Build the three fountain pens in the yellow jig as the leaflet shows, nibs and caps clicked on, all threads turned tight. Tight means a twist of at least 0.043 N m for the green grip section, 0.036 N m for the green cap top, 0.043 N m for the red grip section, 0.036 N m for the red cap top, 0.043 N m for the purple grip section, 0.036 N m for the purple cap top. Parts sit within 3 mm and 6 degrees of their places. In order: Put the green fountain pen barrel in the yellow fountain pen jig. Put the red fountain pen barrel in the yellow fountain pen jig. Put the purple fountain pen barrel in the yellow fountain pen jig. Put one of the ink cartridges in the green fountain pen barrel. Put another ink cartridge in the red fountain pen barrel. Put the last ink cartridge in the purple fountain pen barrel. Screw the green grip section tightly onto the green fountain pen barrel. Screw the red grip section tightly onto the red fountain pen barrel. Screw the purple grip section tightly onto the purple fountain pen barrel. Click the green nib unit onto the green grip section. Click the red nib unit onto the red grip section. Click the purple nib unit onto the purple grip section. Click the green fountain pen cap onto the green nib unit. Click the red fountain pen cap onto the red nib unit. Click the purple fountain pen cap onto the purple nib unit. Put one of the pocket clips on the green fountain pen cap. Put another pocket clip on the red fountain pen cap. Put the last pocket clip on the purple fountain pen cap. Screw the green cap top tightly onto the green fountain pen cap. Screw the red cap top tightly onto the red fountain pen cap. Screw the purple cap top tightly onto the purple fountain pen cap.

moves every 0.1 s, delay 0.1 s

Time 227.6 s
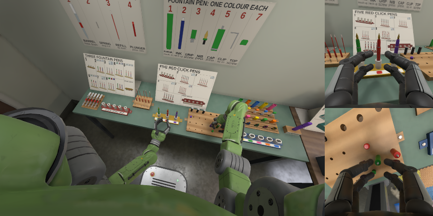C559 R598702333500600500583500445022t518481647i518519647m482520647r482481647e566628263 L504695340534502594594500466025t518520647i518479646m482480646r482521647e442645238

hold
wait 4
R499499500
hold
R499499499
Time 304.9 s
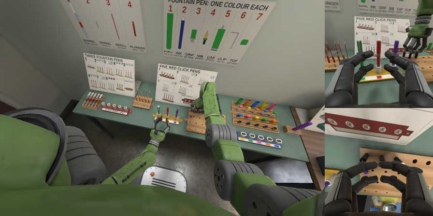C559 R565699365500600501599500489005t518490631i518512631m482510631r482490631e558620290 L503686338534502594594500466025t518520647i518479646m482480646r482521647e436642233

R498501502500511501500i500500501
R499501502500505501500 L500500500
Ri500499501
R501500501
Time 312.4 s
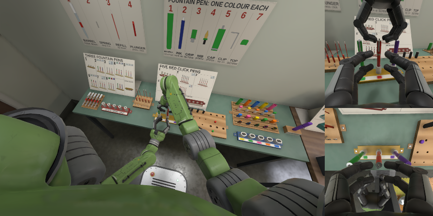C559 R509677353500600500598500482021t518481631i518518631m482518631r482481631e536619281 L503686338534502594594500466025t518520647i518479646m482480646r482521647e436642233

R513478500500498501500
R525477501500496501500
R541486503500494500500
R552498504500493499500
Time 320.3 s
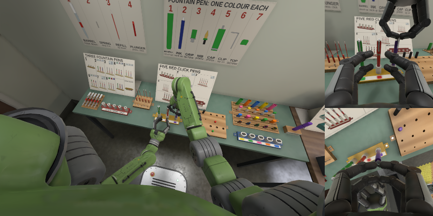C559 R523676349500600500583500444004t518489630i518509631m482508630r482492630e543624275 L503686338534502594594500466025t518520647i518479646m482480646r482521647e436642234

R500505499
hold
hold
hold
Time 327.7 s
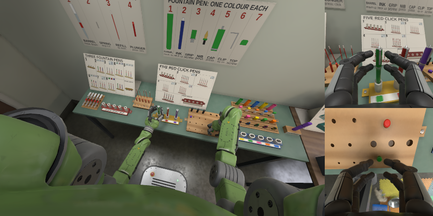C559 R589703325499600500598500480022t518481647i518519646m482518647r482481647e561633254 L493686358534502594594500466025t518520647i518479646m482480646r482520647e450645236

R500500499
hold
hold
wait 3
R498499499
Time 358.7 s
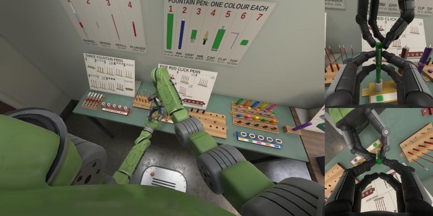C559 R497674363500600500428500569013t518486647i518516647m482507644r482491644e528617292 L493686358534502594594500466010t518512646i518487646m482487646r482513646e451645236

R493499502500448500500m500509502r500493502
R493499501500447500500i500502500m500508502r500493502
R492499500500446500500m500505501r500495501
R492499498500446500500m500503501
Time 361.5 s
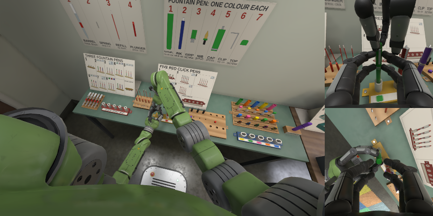C559 R497674356500600500566500575022t518481647i518519647m482519647r482481647e530612286 L493686358534502594594500466010t518513646i518487646m482487646r482513646e451645236

R500500499t500506500i500494500m500495500r500506500
R500501500
Rt500506500i500494500m500495500r500506500
Rt500506500i500493500m500495500r500506500
Rt500501500i500498499m500495500r500506500
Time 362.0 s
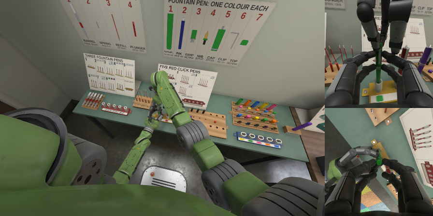C559 R497674357500600500566500575011t518487647i518514648m482514647r482487647e529612286 L493686358534502594594500466010t518512646i518487646m482487646r482513646e451645236

Rm500495500r500506500
Rm500494500r500506500
Rm500494500
Rt500509496i500489496m500491496r500510495
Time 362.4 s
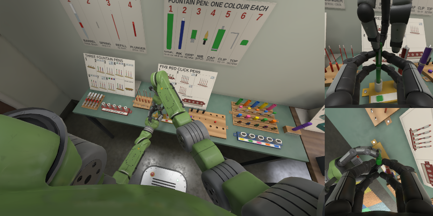C559 R497674357500600500566500575011t518487647i518514647m482507647r482494648e529612286 L493686358534502594594500466010t518513646i518487646m482487646r482513646e451645236

Rt501522489i500470484m500473483r500528482
Rt501533479i500456469m500460467r500541465
Rt500535477i500453464m500457463r500544461
Rr500543462
Rr500543463
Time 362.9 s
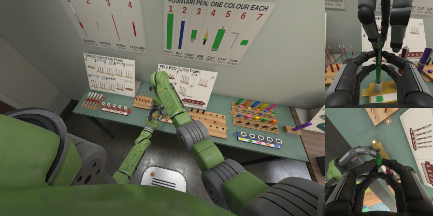C559 R497675356500600500566500575006t519490646i518512646m482505645r482496646e529612286 L493685358534502594594500466010t518513646i518487646m482487646r482513646e451645236

Rt500533478m500458465
hold
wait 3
R501497499
hold
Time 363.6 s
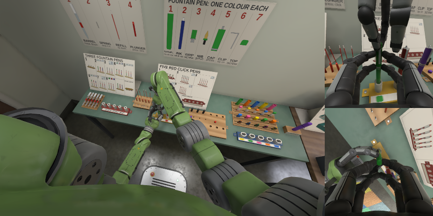C559 R497674357500600500566500575006t518490646i518512646m482505645r482496646e529612286 L493685358534502594594500466010t518513647i518487646m482487646r482513646e451645236

hold
hold
R499498498500515500500
R497498496500530500500
R496498496501537500500
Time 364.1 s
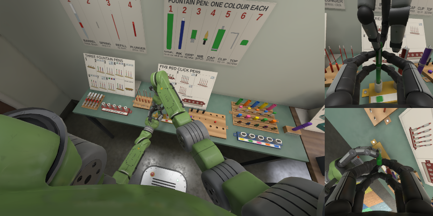C559 R497674356500600500572500569006t518490646i518512646m482505645r482496646e529612286 L493685358534502594594500466010t518513647i518487646m482487646r482513646e451645236

R495498496501538500500
R495498497500538500500
R495498498500537501500 L500501499
R495498499501537501500
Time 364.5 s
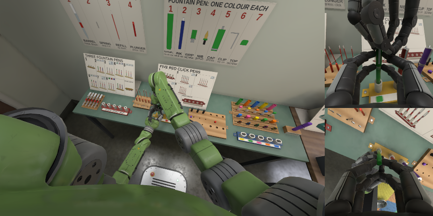C559 R494674355500600499599500514006t518490646i518512646m482505645r482496646e528614286 L493685358534501594594500466010t518513647i518487646m482487646r482512646e451645236

R495498499501537500500
R495498500500537500500
R495498501500537500500
R495498502500538500500
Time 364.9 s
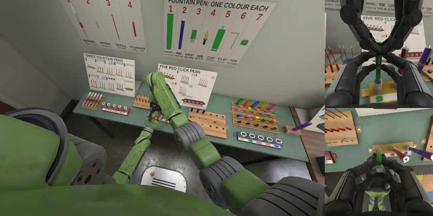C559 R492674355500600500595500467006t518490646i518512646m482505645r482496646e527615287 L493685358534501594594500466010t518513647i518487646m482486647r482512646e451645236

R496498502500535500500
R498498501501522500500
R500498500501508500500
Lt500493497i500511495r500492498
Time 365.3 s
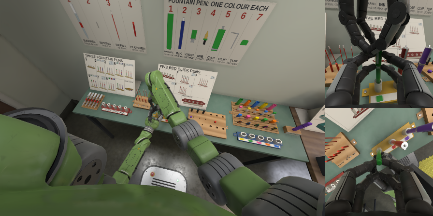C559 R490674357500600500570500429006t518490646i518512646m482505645r482496646e526615288 L493685357534502594594500466010t518512646i518486647m482486647r482512646e451645235

hold
Rt501531480i500456467m500460468r500540466 Lt500495498i500508496m500508497r500494498
R501498498500499500500t501525486i500462476m500467476r500534475 Lt500498499i500503499m500503499r500498499
R501498498500498500500t500519490i500470483m500474484r500527483 Lt500501500i500499500m500499500r500501500
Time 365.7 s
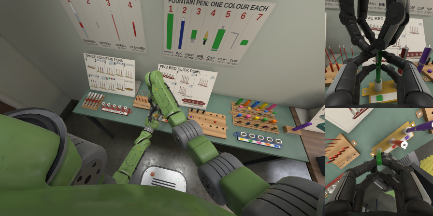C559 R490674357500600500569500428006t518490646i518512646m482505645r482496646e526615288 L493685358534502594594500466010t519512646i518487646m482486647r482512646e451645236

R501498498500497500500t500516493i500475487m500479488r500522487 Lt500501500i500498500m500498500r500501500
R501498498500494500500t500513495i500479490m500482491r500519490 Lt500502500i500498500m500498500r500502500
R503499497500484500500t500508497i500487495m500491496r500510495 Lt500502500i500498500m500497500r500502500
R504500496501474500500t500508497i501489495m500492496r500509496 Lt500506500i500495500m500494500r500506500
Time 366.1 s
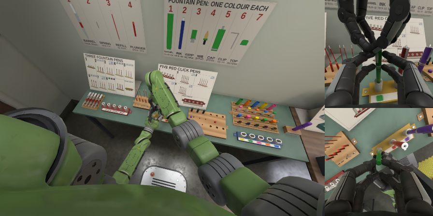C559 R491674356500600500578500438008t518488647i518512646m482506646r482496646e526615288 L493686358534502594594500466015t519515646i518484646m482484647r482515646e451645236

R505500496501469500500 Lt500506500i500495500r500506500
R505500496500470500500
R504500497500481500500
R502499499500493500500
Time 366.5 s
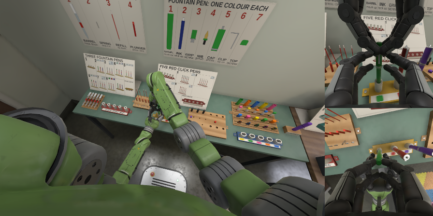C559 R492674355500600500596500472009t518488647i518513646m482507646r482496646e527615286 L493686358534502594594500466025t519520646i518479646m482479647r482520646e451645236

hold
hold
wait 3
R501499498
R501500498 L501499498
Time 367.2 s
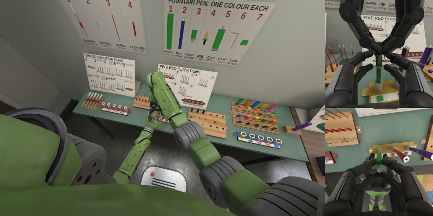C559 R492674355500600500596500473009t518488647i518513646m482507646r482496646e527615286 L493686358534502594594500466026t519520646i518479646m482479647r482520646e451645236

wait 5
L501499499
hold
hold
hold
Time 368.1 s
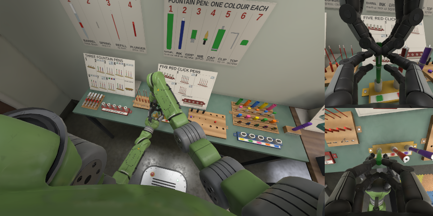C559 R492674355500600500596500473009t518488647i518513646m482507646r482496646e527615286 L493685358534502594594500466026t519520646i518479646m482479647r482520646e451645236

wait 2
R501499498500495500500
R502499498500491500500
R502499499500493500500
hold
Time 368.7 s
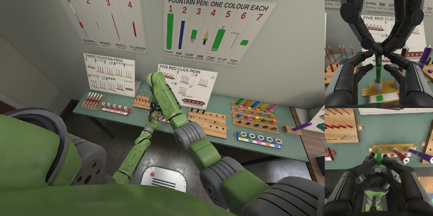C559 R493674355500600500598500482009t518488647i518513646m482507646r482496646e528615286 L493685358534502594594500466026t519520646i518479646m482479647r482520646e451645236

hold
hold
R501499498500498500500
R501499498500496500500
Ri501489496
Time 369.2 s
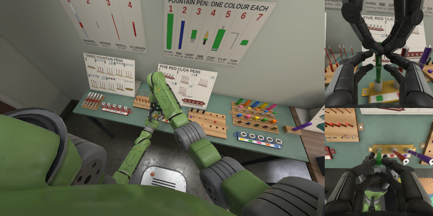C559 R493674355500600500599500484009t518488647i518513646m482507646r482496646e528615286 L493686358534502594594500466026t519520646i518479646m482479647r482520646e451645236

hold
R501499499500499500500
hold
hold
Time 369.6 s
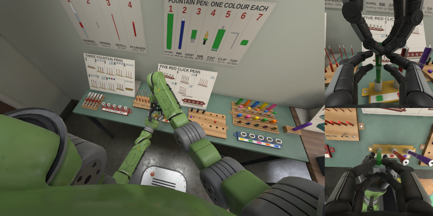C559 R493674355500600500599500486009t518488647i518513647m482507646r482496646e527615286 L493686358534502594594500466026t519520646i518479646m482479647r482520646e451645236

hold
Rt500504498i501494498m500495498r500505498 L498499492
R501499499501499500500t500499500i500499500m500499500r500501500 L497499484i500501500m500502499
R501499498501498500500i500501500m500501500r500499500 L501499477m500501499
R501499498500499500500t500499500i500502500m500502500r500498500 L509499476
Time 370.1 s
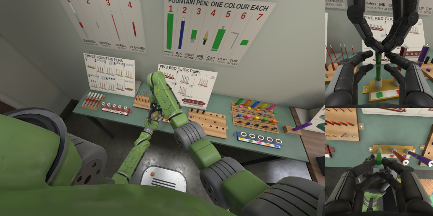C559 R493674355500600500599500487011t518487647i518514647m482508646r482495647e528615286 L492685353534502594594500466025t519520646i518479646m482480646r482520646e448644231

Rt500498500i500502500 L521499481
R501498499t500497500i500503500m500503500r500497500 L529499489
R503492499t500494500i500506500m500509500r500488500 L530500496
R507485499t500496499i500504499 L525500502
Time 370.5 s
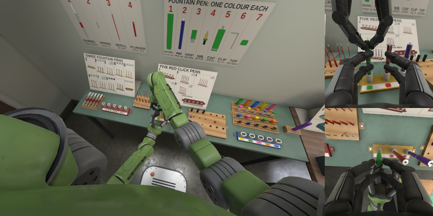C559 R493674355500600500599500488016t518485647i518516647m482510646r482493647e528615286 L500685347534502594594500466025t519520646i518480646m482480646r482520646e444644233

R521483496i500501499 L518500508
R535486493500501500500m500503500r500496500 L512499512
R548494492 L508499514
R555503492500501500500 L506499512
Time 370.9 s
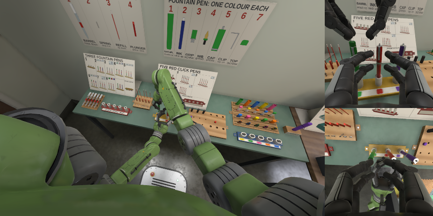C559 R501668354500600500599500487023t518481646i518519646m482518646r482482647e532615283 L508686351534502594594500466025t519520646i518480646m482480646r482520646e446645239

R558508491 L504500507
R558509491499501499500
R557509491499502499500 L500500499499500500500
R557510491
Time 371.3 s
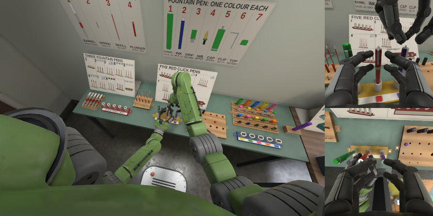C559 R525670351499600500599501486022t518481646i518519646m482519646r482481647e543620277 L509686355534502594594500466025t519520646i518480646m482480646r482520646e448646242

R556509491500501499500
R557509491500501499500 L500499499
R557509491
R557509491500501499500
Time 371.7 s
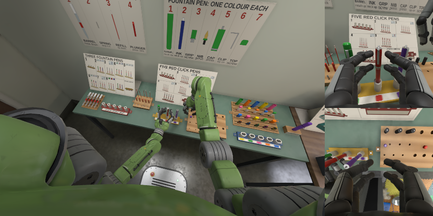C559 R549675348499600500599501484022t518481646i518519646m482519646r482481647e552623272 L509686354534502594594500466025t519520646i518480646m482480646r482520646e448646242

R557509491500502499500
R556509492
R556509492500501499500
R555511491500501499500
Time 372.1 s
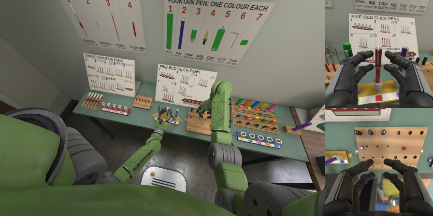C559 R577679345499600500598501482022t518481646i518519646m482519646r482481647e562624270 L509686355534502594594500466025t519520646i518480646m482480646r482520646e448646242

R551520492
R543530493500501499500
R525538495
R509541498
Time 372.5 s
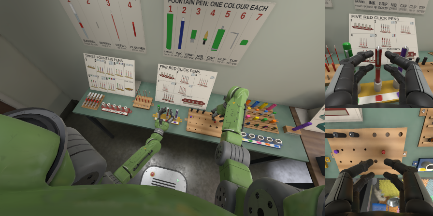C559 R597690343499600499598501480022t518481646i518519646m482519646r482481647e568626272 L509686355534502594594500466025t519520646i518480646m482480646r482520646e447646242

R500534499
R498523499
R498512500 L499499499
hold
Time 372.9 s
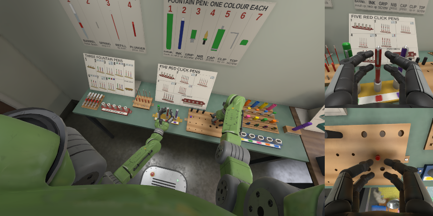C559 R598703342500600499598500480022t518481646i518519646m482519646r482481647e569628272 L509686354534502594594500466025t519520646i518480646m482480646r482520646e447646242

hold
R499500499
hold
hold
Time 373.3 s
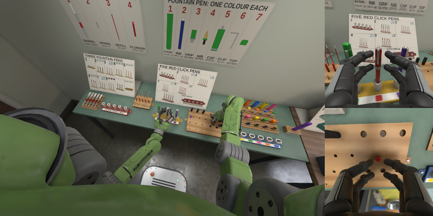C559 R598703342500600500598500480022t518481646i518519646m482519646r482481647e569629272 L509686355534502594594500466025t519520646i518480646m482480646r482520646e447646242

hold
hold
R499499500 L499499499
R498499500 L498499500
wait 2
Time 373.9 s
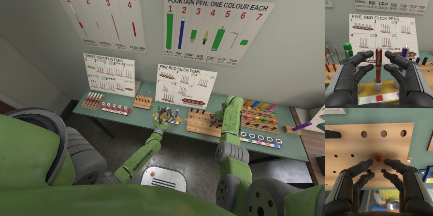C559 R597703343500600500598500480022t518481646i518519646m482519646r482481647e569629272 L509686355534502594594500466025t519520646i518480646m482480646r482520646e447646242

L500500499
hold
R499503499
R499510499
R499512499t500505500i500496500m500496500r500505500
R500507499
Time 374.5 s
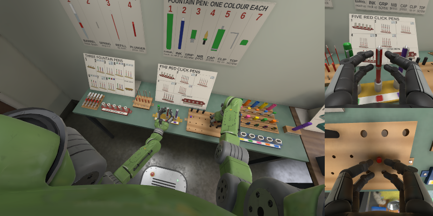C559 R597707343500600500598500480020t518482646i518518646m482518646r482482647e569629273 L509686355534502594594500466025t519520646i518480646m482480646r482520646e448646242

Rt500505500i500496500m500496500r500505500
R500500499t500505500i500496500m500496500r500505500
Ri500496500m500496500
Rt501500500i500499500m500499500r500501500
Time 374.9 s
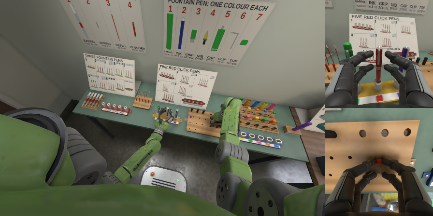C559 R597707343500600500598500480012t518487647i518515647m482513646r482488647e569629273 L509686355534502594594500466025t519520646i518480646m482480646r482520646e448646242

Rt500503498i500494498m500496498r500504498
R499498499t500505498i500492497m500494497r500507497
R499497499
R500495500t500506498i500492497m500496499
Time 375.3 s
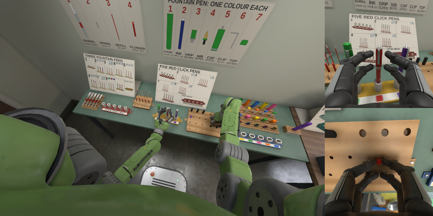C559 R597707343500600500598500480010t518488646i518514646m482508644r482494644e569629272 L509686355534502594594500466025t519520646i518480646m482480646r482520646e447646242

R500494500
R499494499
R499496499
hold
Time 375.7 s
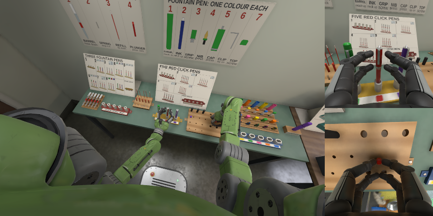C559 R597705343500600500598500480010t518488646i518514646m482507644r482494644e569629272 L509686355534502594594500466025t519520646i518480646m482480646r482520646e448646242

hold
hold
R497492499
R492484500500498500500
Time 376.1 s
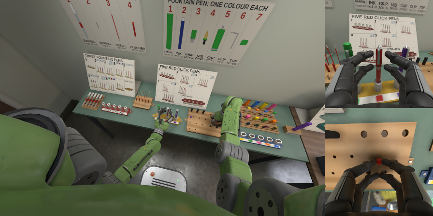C559 R597704343500600500598500480010t518488646i518514646m482507644r482494644e568629272 L509686355534502594594500466025t519520646i518480646m482480646r482520646e447646242

R482477501500493500500
R471475502500488500500
R459475504500485500500
R452476505500484501500
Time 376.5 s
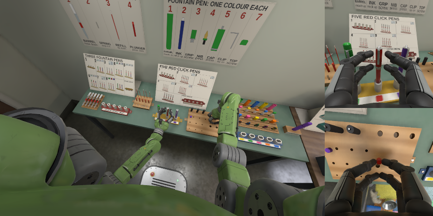C559 R586694344501600501600500495010t518488646i518514646m482507644r482494644e563628269 L509686355534502594594500466025t519520646i518480646m482480646r482520646e447646242

R449477506499483501500
R449478506499482500500
R449478507500482500500
R449478506500482501500
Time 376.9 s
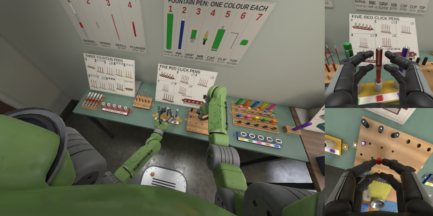C559 R567686346501600500598499518010t518488646i518514646m482507644r482494644e558626269 L509686355534502594594500466025t519520646i518480646m482480646r482520646e448646242

R449477506500482501500
R450478506499482501500
R450478507499482501500
R449478508500482501500
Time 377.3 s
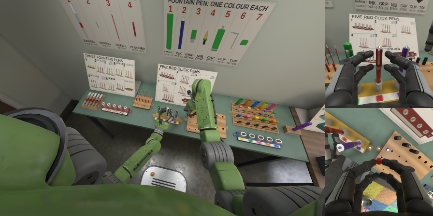C559 R545676349500600500590500544010t518488646i518514646m482507644r482494644e551622271 L509686355534502594594500466025t519520646i518480646m482480646r482520646e448646242

R449478507500482501500
R450479507500483500500
R453485506500483500500
R459493506500483501500
